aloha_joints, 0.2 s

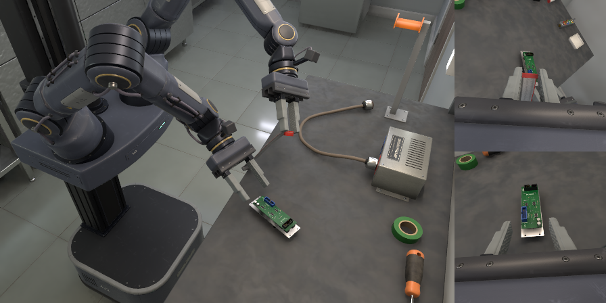R joints -11 54 17 113 57 -72 139, 556 -97 903, 81 -31 -50, -36 -93 0, 56. L joints -10 35 -3 94 58 32 110, 591 10 1028, 43 -72 -55, -58 -68 45, 24. Torso joints 505. Camera 761 -645 1576, -33 65 -69, 89 45 0
[-0.174, 0.618, -0.044, 1.633, 1.017, 0.551, 1.923, 0.22, -0.194, 0.950, 0.304, 1.967, 0.992, -1.255, 2.428, 0.51, 0.505]

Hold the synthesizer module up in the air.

[-0.174, 0.619, -0.043, 1.634, 1.018, 0.549, 1.922, 0.00, -0.194, 0.949, 0.304, 1.968, 0.992, -1.254, 2.427, 0.51, 0.505]
